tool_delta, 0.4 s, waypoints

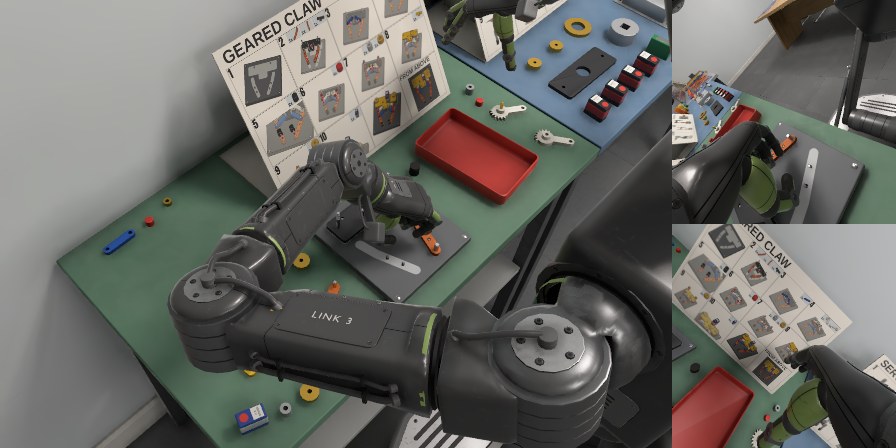R 238 733 858, 0 100 -1, -81 1 58, 96, tips 15 -12 123, 21 106 124, 4 106 125, -13 107 122, -28 104 102. L 109 874 575, 0 100 -3, -96 0 -29, 15, tips 17 -26 106, 17 -68 108, 6 -43 74, -10 -40 66, -21 -39 59. Base. Camera 915, 0 82 57, 100 0 0

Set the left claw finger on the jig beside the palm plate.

R500500500t500500500i500500500m500500500r500500500l500500500 L575638508500499547501t500500500i500500500m500500500r500500500l500500500 B500500500
